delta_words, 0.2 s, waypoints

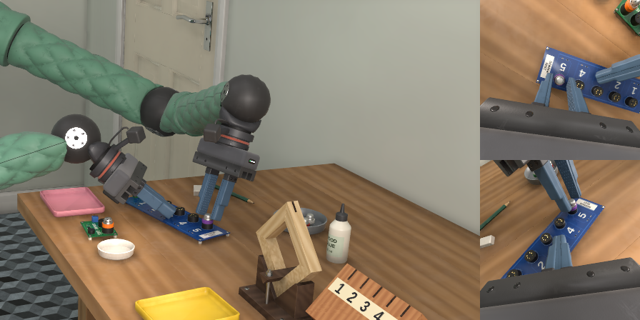R -94 501 1320, 81 58 -1, -2 0 -100, 0. L -18 485 1289, -24 93 -27, -75 0 66, 26. Camera 523, 2 29 96, 100 -7 0

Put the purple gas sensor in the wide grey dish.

R right 1 down 13 near 1 tipleft 1 open 1 L right 0 close 26
